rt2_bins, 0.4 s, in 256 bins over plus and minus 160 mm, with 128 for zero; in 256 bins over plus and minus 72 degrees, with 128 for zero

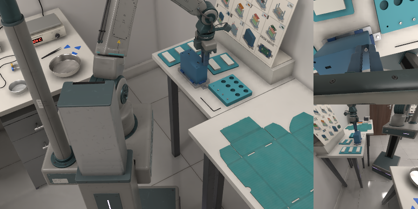R 402 -339 913, 0 0 -100, -95 -33 0, 12. Base. Camera -835 -232 1899, 71 6 -70, 2 -100 -6

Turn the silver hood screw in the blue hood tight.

0 128 128 128 128 128 129 237 128 128 128
